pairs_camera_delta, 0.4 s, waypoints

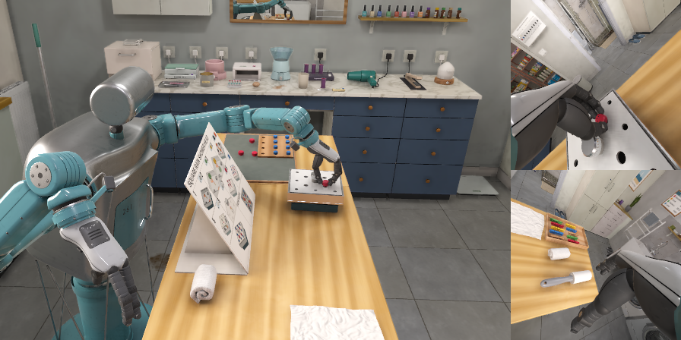R -234 208 741, -1 90 44, 71 32 -63, 96, tips 15 -12 123, 21 106 124, 4 106 125. L 226 33 1440, -1 90 44, -100 -4 7, 15, tips 15 -31 124, 24 -61 125, 7 -62 124. Base. Camera 1588, 1 -90 -44

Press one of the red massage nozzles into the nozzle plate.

R: position x=+0 y=+0 z=+0 rotation rx=+0.3 ry=-0.2 rz=-0.2 | L: position x=-1 y=+4 z=+2 grip=-14 thumb thumb_x=+1 thumb_y=-14 thumb_z=-4 index index_x=-1 index_y=+7 index_z=-2 middle middle_x=+0 middle_y=+7 middle_z=-3 | base forward=+0 left=+0 turn_left=+0.0
